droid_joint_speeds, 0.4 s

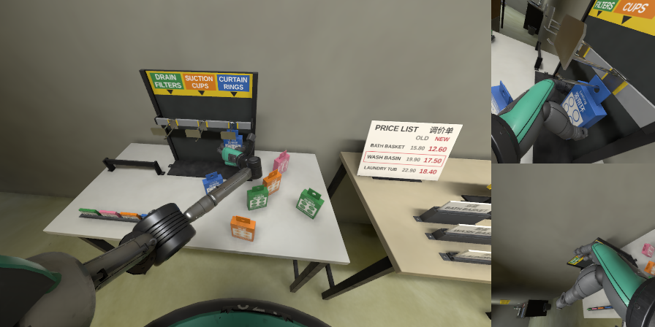R joints 89 45 -30 113 -97 71 -53, 407 -60 785, 14 99 0, 94 -14 -30, 96, tips 15 -12 123, 21 106 124, 4 106 125, -13 107 122, -28 104 102. L joints 42 -2 -45 51 133 74 -13, 678 124 189, 93 1 -38, 1 -100 -1, 80, tips 16 0 124, 24 -95 126, 7 -95 125, -10 -42 56, -22 -42 51. Torso joints 409. Base. Head 6 43. Camera 86 8 653, 72 7 -69, 10 -100 0

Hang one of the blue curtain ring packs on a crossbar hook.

[0.00, 0.00, 0.00, 0.00, 0.00, 0.00, 0.00, 0.00, 0.000, 0.000, 0.000, 0.000, 0.000, 0.000, 0.000, 0.000, 0.000, 0.000, 0.000, 0.000, 0.000, 0.000, 0.000, 0.00, 0.00, 0.00, 0.00, 0.00, 0.00, 0.00, 0.13, 0.004, 0.027, -0.003, 0.001, -0.017, -0.002, 0.001, -0.017, -0.001, 0.000, 0.000, 0.000, 0.000, 0.000, 0.000, 0.000, 0.000, 0.000, 0.000, 0.00, 0.00]
